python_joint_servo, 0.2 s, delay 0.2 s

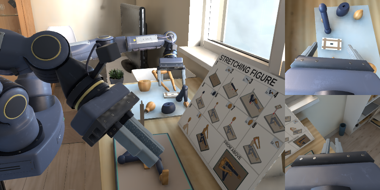R joints 130 33 112 113 91 -38 51, 393 -567 229, 65 -45 -61, -58 -82 -1, 17. L joints 19 79 70 23 130 -97 -95, 665 179 66, -10 -60 -80, -99 17 0, 101. Torso joints 414. Base. Camera 317 -891 462, 18 91 -38, 98 -20 -2
right.servo_j([2.267, 0.577, 1.957, 1.965, 1.585, -0.656, 0.892])
right.gripper.move(0.017)
left.servo_j([0.327, 1.383, 1.216, 0.402, 2.269, -1.694, -1.649])
left.gripper.move(0.101)
torso.move(0.414)
base.move(0.000, 0.000, 0.000)

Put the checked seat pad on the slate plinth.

left.servo_j([0.358, 1.427, 1.212, 0.492, 2.257, -1.606, -1.622])
